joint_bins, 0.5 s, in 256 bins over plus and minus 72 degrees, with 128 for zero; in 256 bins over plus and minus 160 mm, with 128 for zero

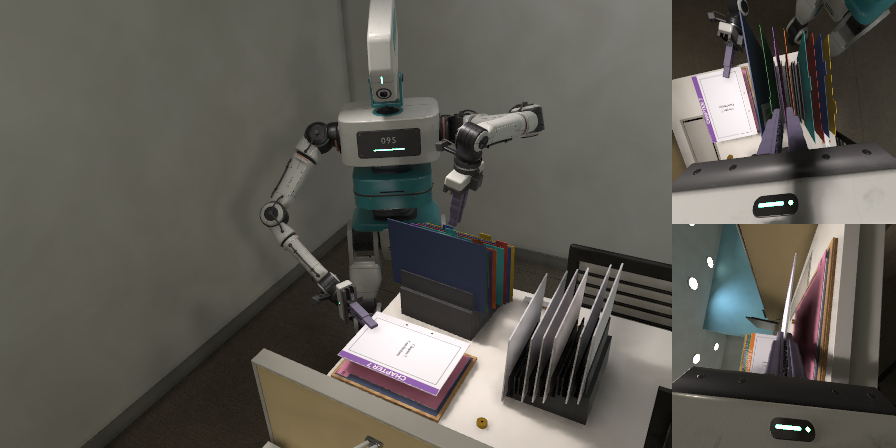R joints 41 34 -90 76 83 38 65, 592 -59 814, 81 59 0, 0 0 -100, 3. L joints 114 34 -99 74 -59 101 -80, 495 184 1107, -15 -15 -98, -84 53 5, 11. Torso joints 370. Base. Camera 1846 84 1891, -86 -14 -50, -11 99 -11

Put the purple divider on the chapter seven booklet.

127 126 127 124 125 130 131 0 128 128 128 128 128 128 127 22 128 128 128 128
